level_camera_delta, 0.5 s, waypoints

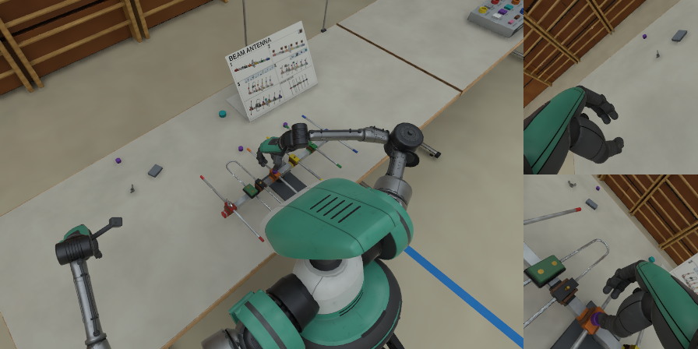R 11 1008 775, 1 100 -2, -84 2 55, 29, tips 13 24 125, 24 68 125, 6 68 125, -10 40 66, -21 39 60. L -482 918 415, 0 100 1, 67 1 -74, 28, tips 15 -25 124, 23 -68 126, 6 -69 125, -10 -40 66, -21 -39 59. Base. Camera 1157, -1 81 59, 100 2 0

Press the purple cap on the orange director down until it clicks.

R501486503501500501493t505507500i500501500m500500500r500500500l500500500 L498501504500500500500t500500500i500500500m500500500r500500500l500500500 B500500500
